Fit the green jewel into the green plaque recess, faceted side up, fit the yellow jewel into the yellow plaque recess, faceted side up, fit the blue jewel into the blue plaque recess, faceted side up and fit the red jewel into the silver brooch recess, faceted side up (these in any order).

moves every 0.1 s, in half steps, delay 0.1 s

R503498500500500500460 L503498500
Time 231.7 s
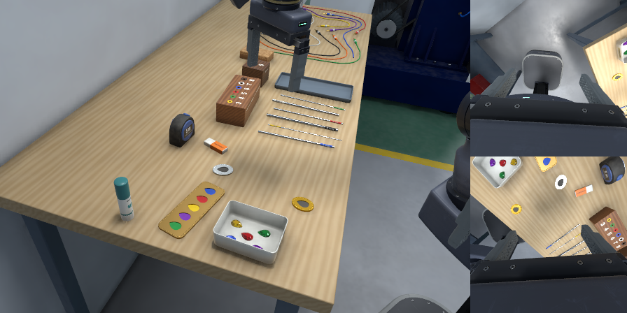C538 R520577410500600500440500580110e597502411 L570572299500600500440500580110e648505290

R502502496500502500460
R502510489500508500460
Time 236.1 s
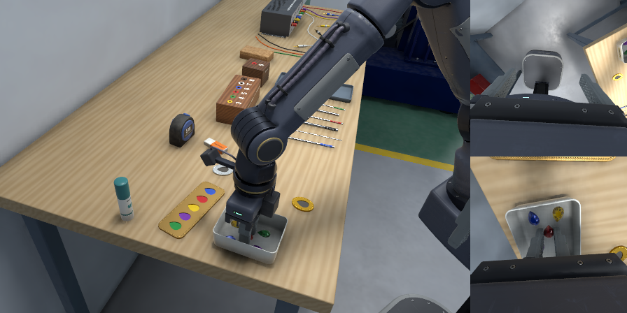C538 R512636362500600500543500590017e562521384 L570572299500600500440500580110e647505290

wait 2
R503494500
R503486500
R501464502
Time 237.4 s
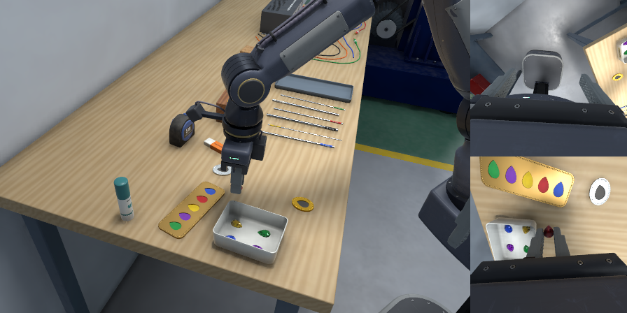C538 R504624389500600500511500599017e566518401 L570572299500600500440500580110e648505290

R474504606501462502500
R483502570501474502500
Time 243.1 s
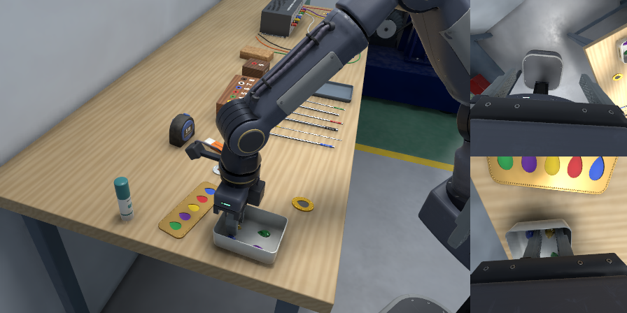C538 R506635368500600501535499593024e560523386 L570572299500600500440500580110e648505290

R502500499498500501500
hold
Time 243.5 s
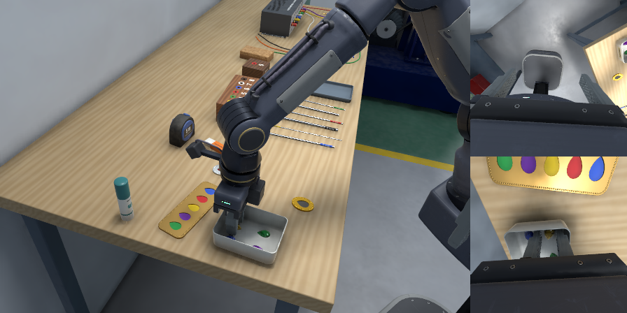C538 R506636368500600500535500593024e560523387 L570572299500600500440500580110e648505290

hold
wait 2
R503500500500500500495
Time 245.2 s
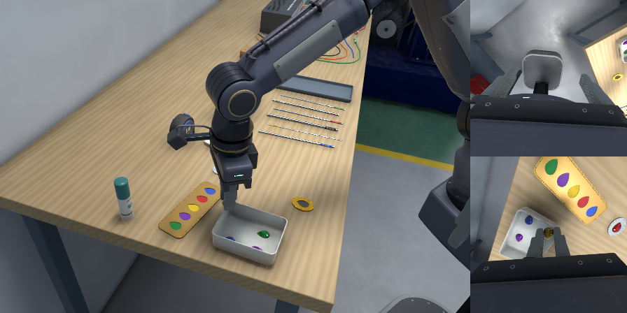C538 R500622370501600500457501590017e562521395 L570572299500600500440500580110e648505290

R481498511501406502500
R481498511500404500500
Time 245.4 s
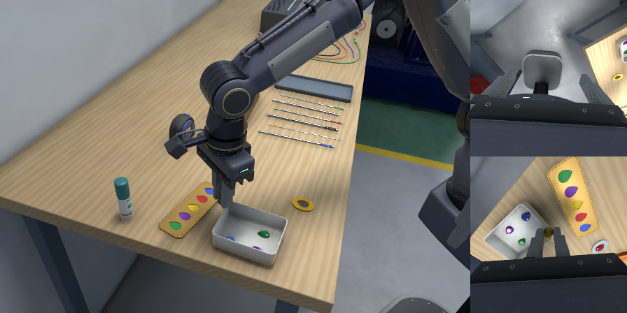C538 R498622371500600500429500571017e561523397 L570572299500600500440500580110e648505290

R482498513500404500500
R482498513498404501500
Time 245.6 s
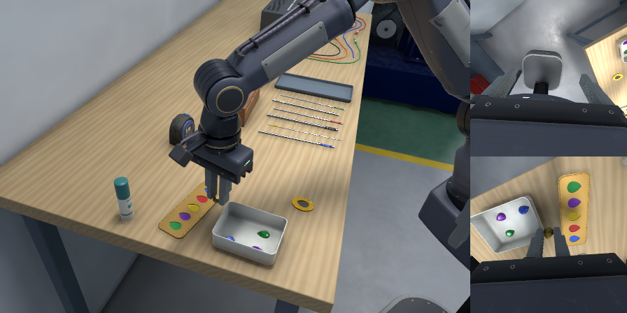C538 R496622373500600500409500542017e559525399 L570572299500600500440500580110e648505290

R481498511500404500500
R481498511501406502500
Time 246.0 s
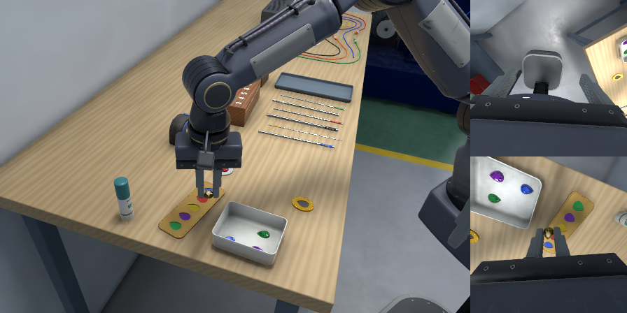C538 R491622375500600500404500473017e556529403 L570572299500600500440500580110e648505290

R481502511500404500500
R481506511498406501500
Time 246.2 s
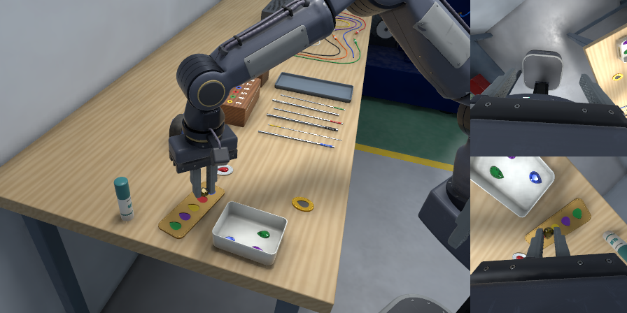C538 R489622376500600500419500442017e555532405 L570572299500600500440500580110e648505290

R482510510500410500500
R486510508500422500500
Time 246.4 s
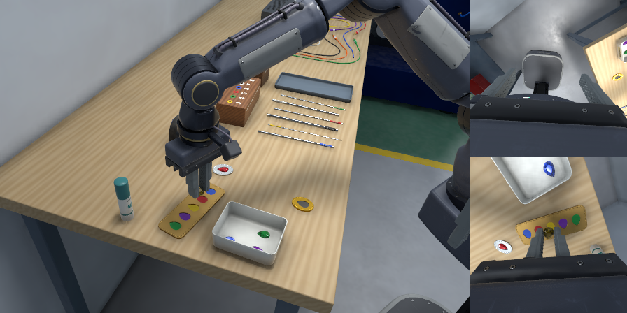C538 R487624378500600500442500418017e553535406 L570572299500600500440500580110e648505290

R491508504500446500500
R496504505500470503500
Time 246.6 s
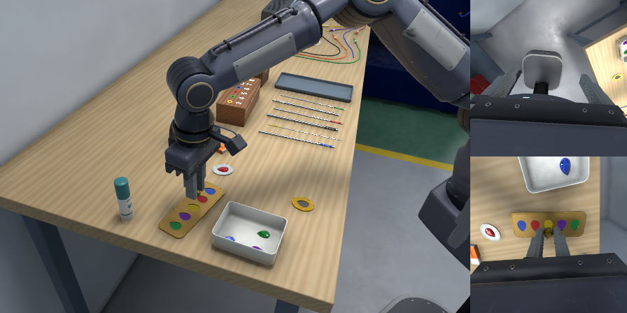C538 R485625378501600500461500408017e552537407 L570572299500600500440500580110e648505290

R500500503500488503500
R503498500500496500500
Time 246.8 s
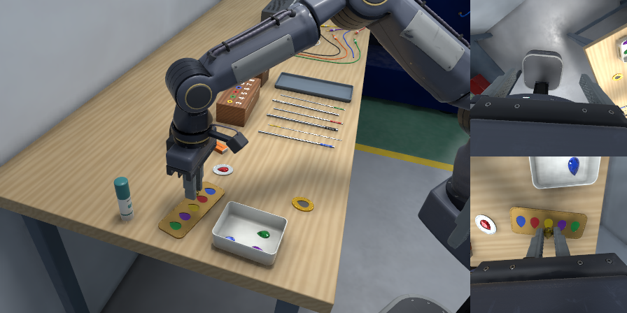C538 R485625379500600500466500406017e552537408 L570572299500600500440500580110e648505290

hold
hold
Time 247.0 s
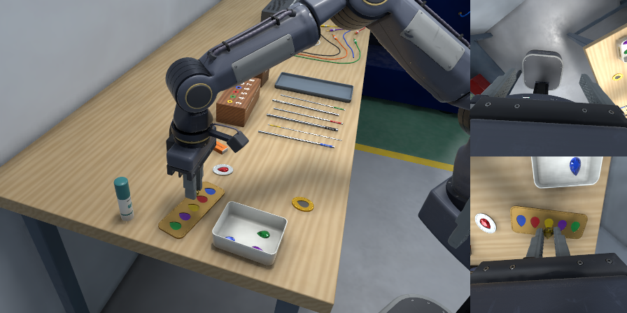C538 R485625379500600500467500406017e552537407 L570572299500600500440500580110e648505290

R502512499
R502528499
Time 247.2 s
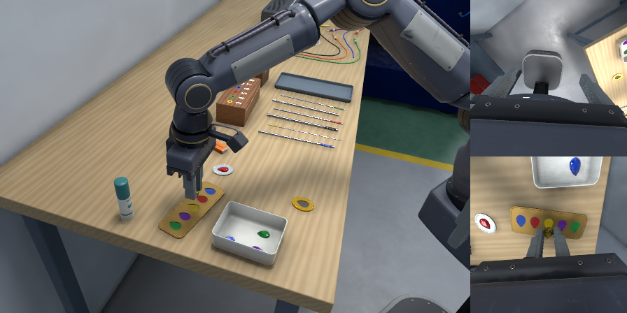C538 R485626379500600500467500406017e552538407 L570572299500600500440500580110e648505290

R503536500e489522505
R503534500
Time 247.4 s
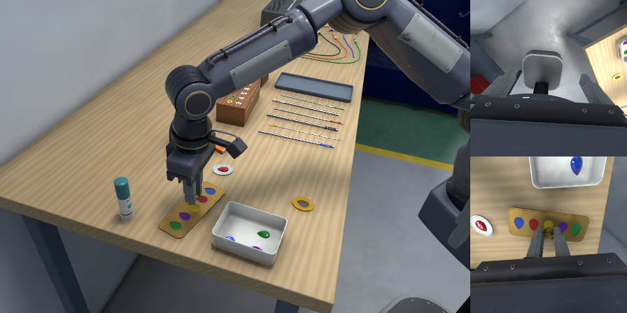C538 R485630379500600500467500406017e551540408 L570572299500600500440500580110e648505290

R503526500
R502518499
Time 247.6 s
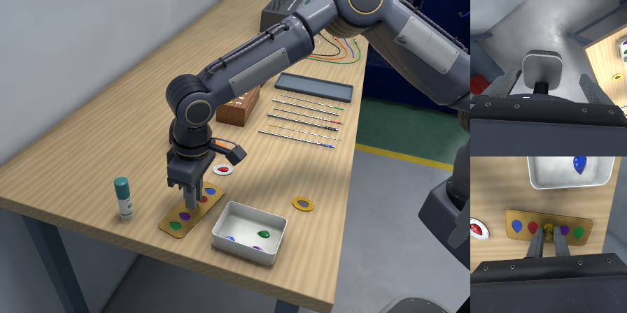C538 R485634379500600500467500406017e550541408 L570572299500600500440500580110e648505290

R502510499
R503504500500500500510
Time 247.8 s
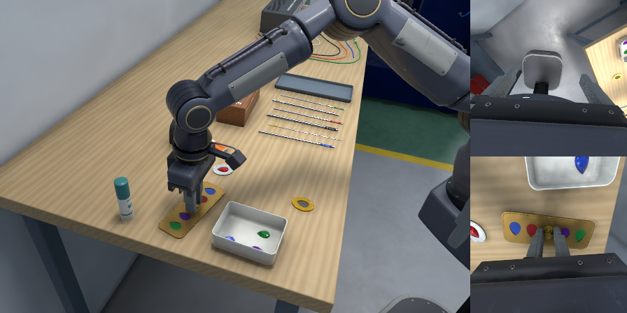C538 R485635379500600500467500406017e549542408 L570572299500600500440500580110e648505290

R503500500500500500503
hold
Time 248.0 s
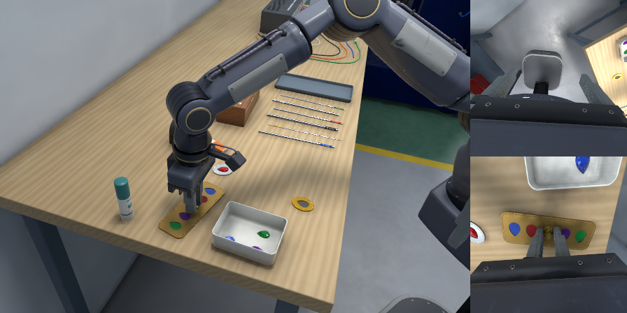C538 R485635379500600500467500406017e549542408 L570572299500600500440500580110e648505290

hold
hold
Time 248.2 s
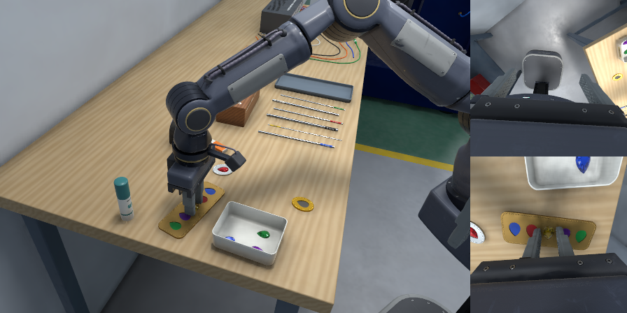C538 R485635379500600500467500406020e549542408 L570572299500600500440500580110e648505290

hold
hold
R504490499
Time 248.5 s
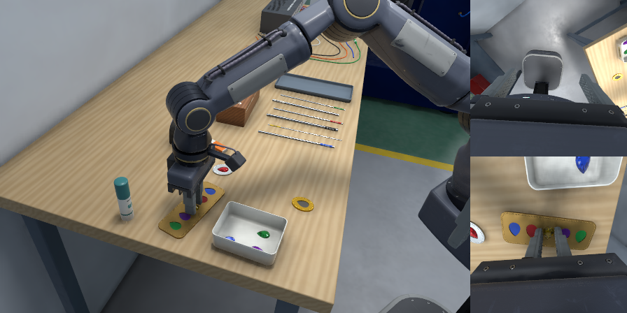C538 R485635379500600500467500406020e549542408 L570572299500600500440500580110e648505290

R503482498
R507466495
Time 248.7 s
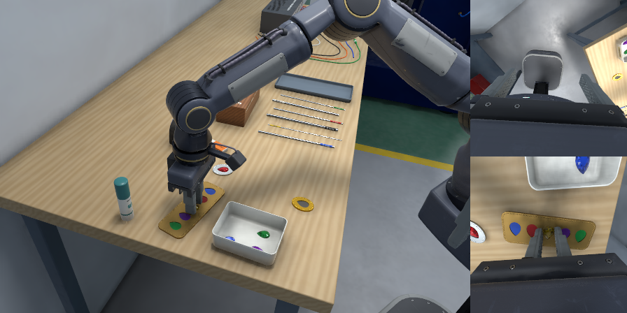C538 R485634379500600500467500406020e550542408 L570572299500600500440500580110e648505290

R514450488498500501500
R535448466497502502500
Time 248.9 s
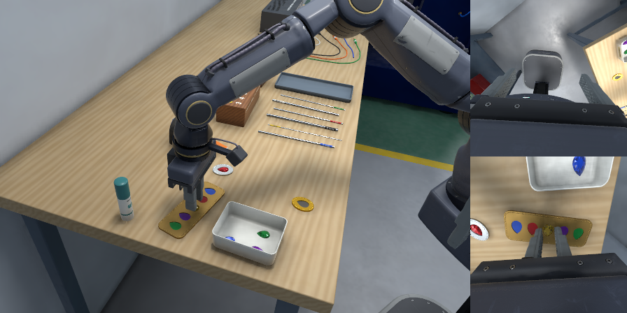C538 R486629377500600499467499406020e551538408 L570572299500600500440500580110e648505290

R560460443494502502500
R576478427492502503500
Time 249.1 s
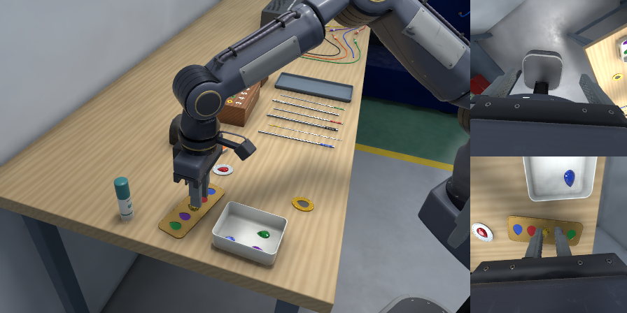C538 R492625372499600497466497406020e555533408 L570572299500600500440500580110e648505290

R579492425492504503500
R559500444
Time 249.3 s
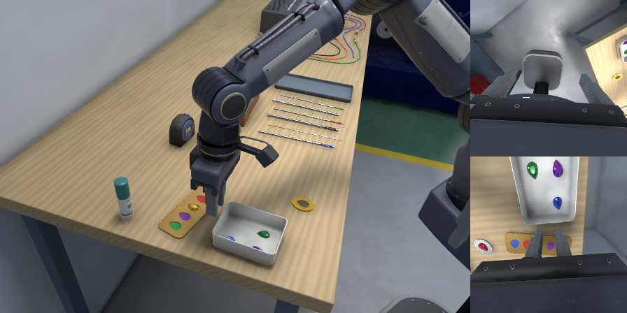C538 R500624364498600495465494407020e558528407 L570572299500600500440500580110e648505290

R533500467
R514500488497500500500
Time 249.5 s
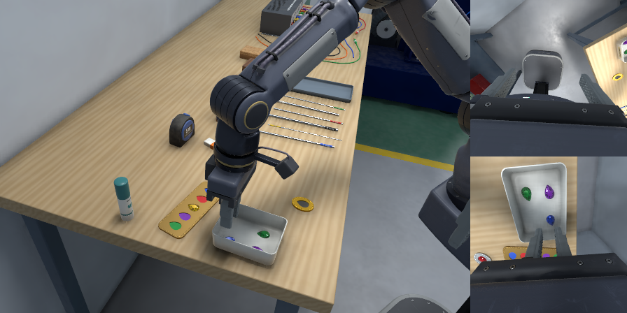C538 R504624360498600494464494407020e559527406 L570572299500600500440500580110e647505290

hold
R503498500500500500500
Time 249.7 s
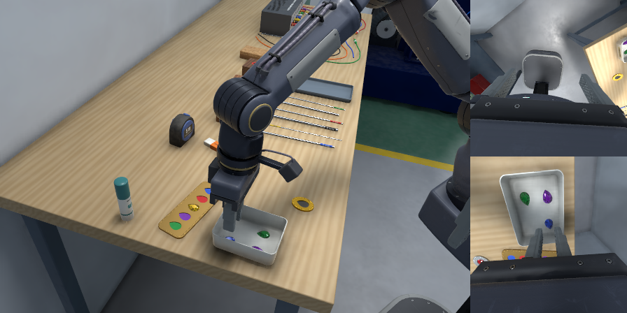C538 R504624360498600493464493407020e559527406 L570572299500600500440500580110e647505290

R503498498
hold
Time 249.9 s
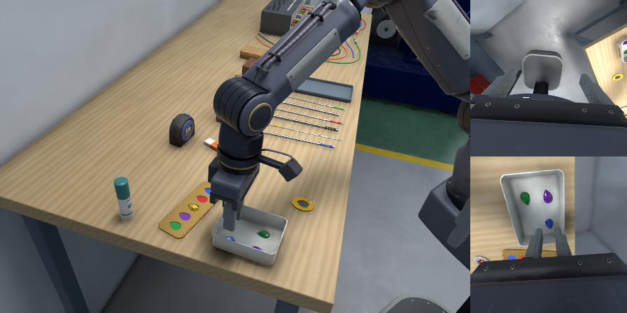C538 R504624359498600494464493407020e559527406 L570572299500600500440500580110e648505290

R503502500
R500514497
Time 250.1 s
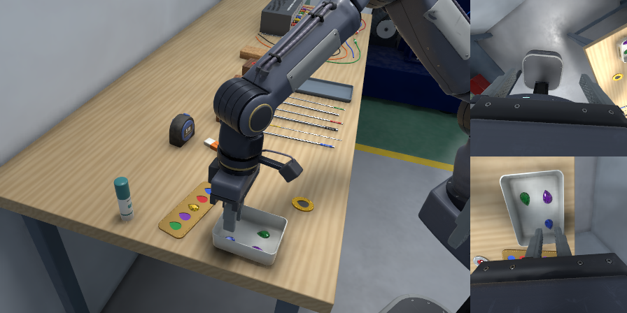C538 R504625359498600494464493407020e559527406 L570572299500600500440500580110e648505290

R499528496
R499534496
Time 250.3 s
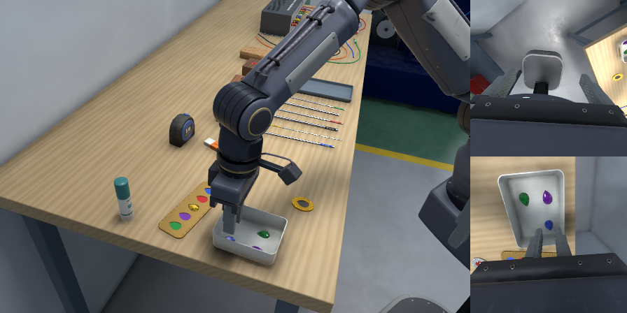C538 R504628359498600494464493407020e557529405 L570572299500600500440500580110e648505290

R502534499
R504528499
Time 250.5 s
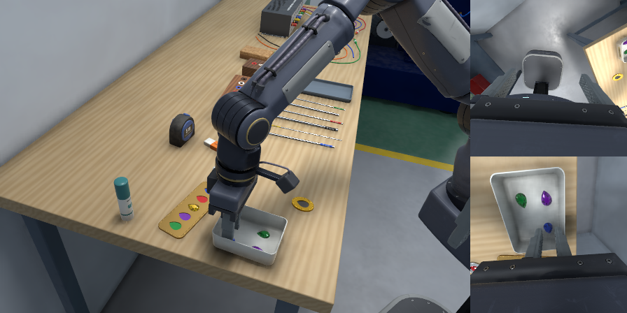C538 R504632359498600494464493407020e556530405 L570572299500600500440500580110e648505290

R504520499
R502510499
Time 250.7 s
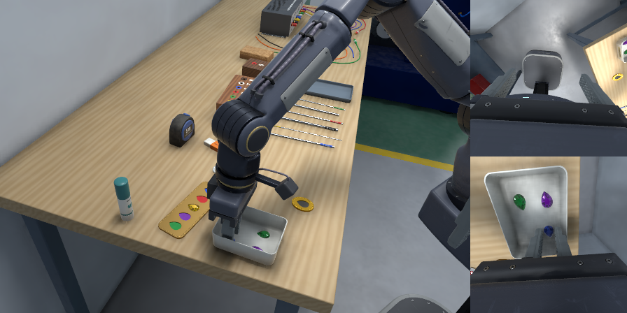C538 R504634359498600494464493407020e555531404 L570572299500600500440500580110e648505290

R502504499
R502500503
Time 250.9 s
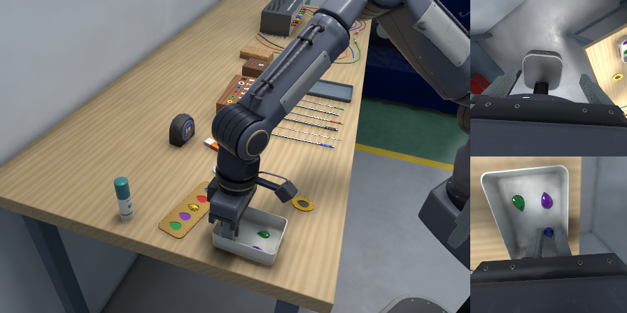C538 R504635359498600494464493407020e555532404 L570572299500600500440500580110e648505290

R505498507
R506498508
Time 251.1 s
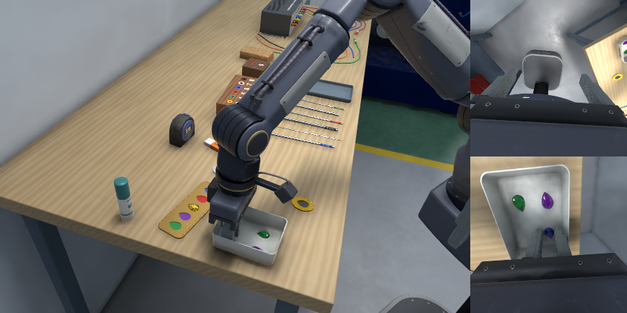C538 R504635359498600494464493407020e555532405 L570572299500600500440500580110e648505290

R507498507500498500504
R504498502502498499500
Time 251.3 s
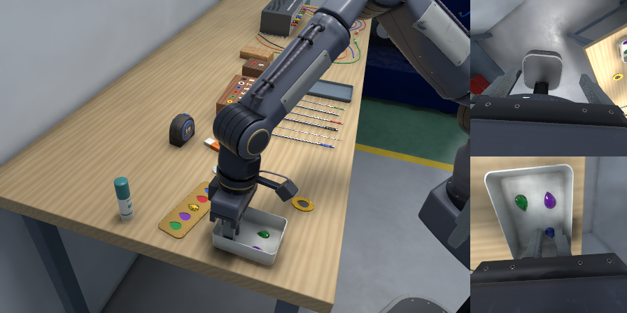C538 R504635360498600494465493407020e555531405 L570572299500600500440500580110e648505290

R502498499504500499500
R500498497509500499500
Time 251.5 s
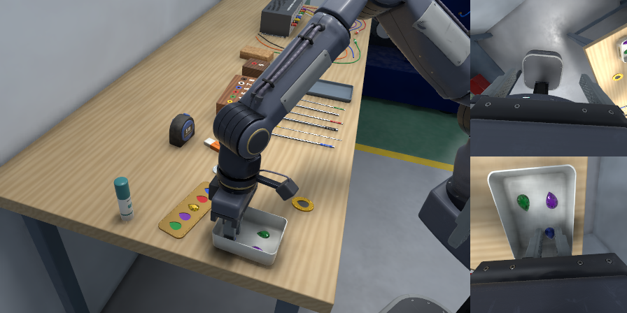C538 R504635360498600495465495406024e555532405 L570572299500600500440500580110e648505290

R500500497510500498500
R502502499
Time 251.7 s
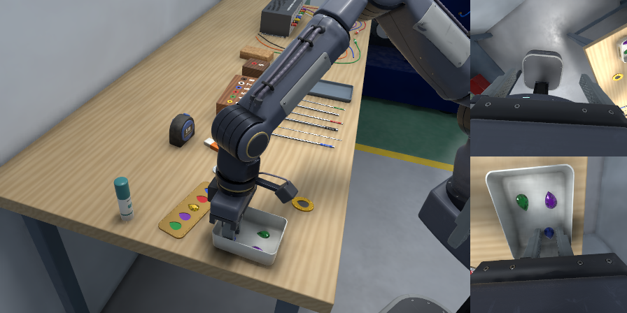C538 R504635360499600499465499406024e554532403 L570572299500600500440500580110e648505290

R502502499502500499500
R503502500
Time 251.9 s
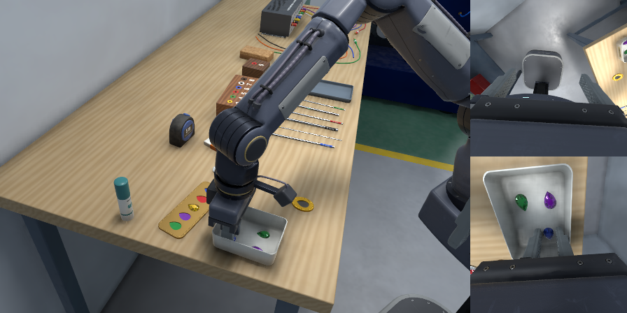C538 R504636360500600500465499406024e554532402 L570572299500600500440500580110e648505290

hold
hold
R504500499500500500495
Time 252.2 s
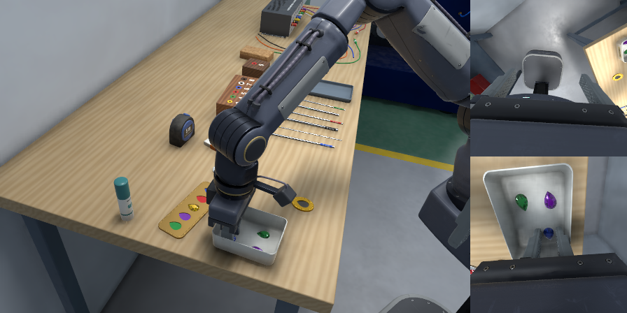C538 R504636360500600500465500406024e554533402 L570572299500600500440500580110e648505290

hold
hold
